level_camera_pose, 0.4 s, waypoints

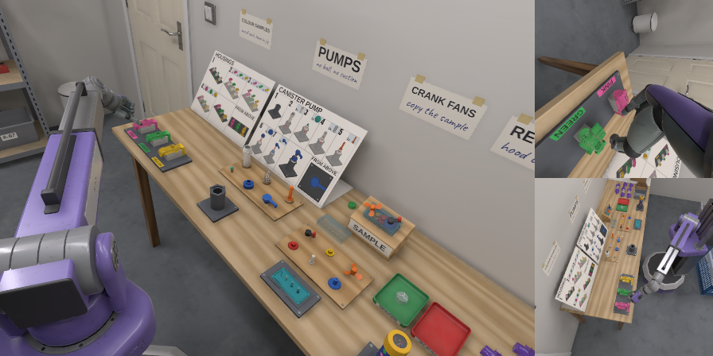R -448 644 1084, 71 67 21, -51 29 81, 20, tips 15 20 122, 16 75 123, 6 35 85, -8 31 78, -18 32 70. Base. Camera 745, 6 63 78, 100 -10 0
R388661521571567521449529581020t500500500i500500500m500500500r500500500l500500500 B500500500

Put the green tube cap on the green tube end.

R423647504559581499485513598022t500499500m500502501r500500499l500501500
